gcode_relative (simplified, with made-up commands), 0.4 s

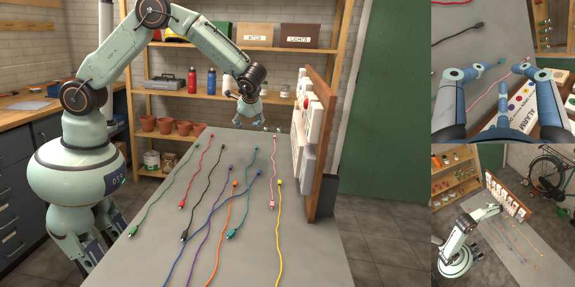R 521 222 157, -6 66 -75, 77 51 39, 42, tips 0 -36 147, 22 13 147, -22 13 147. Base. Camera 621 -855 477, -19 91 -36, 98 22 3

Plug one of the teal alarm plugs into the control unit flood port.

G91 G1 X23.4 Y20.9 Z-71.5 A7.1 B4.4 C-9.0 S15.5
M100 (thumb) 0.0 13.4 -4.9
M100 (index) -16.1 -9.7 -8.4
M100 (middle) 16.1 -9.7 -8.4
